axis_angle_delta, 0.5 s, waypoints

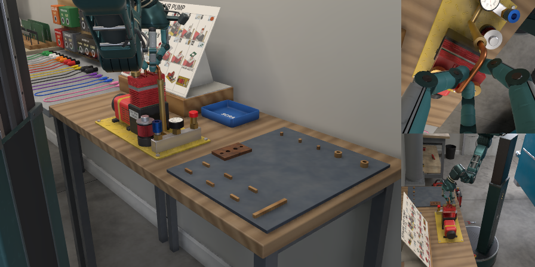R 88 508 204, -5 -5 -100, -77 -64 7, 17, tips 0 -7 152, 19 11 156, -19 11 156. Base. Camera 253 -648 468, -3 93 -38, 100 2 -3

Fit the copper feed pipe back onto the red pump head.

position: 0.0 0.0 -0.4; gripper: 0.2; thumb: 0.0 1.2 -0.7; index: -0.6 -0.4 -0.2; middle: 0.7 -0.5 -0.3
base: 0.0 0.0 0.0
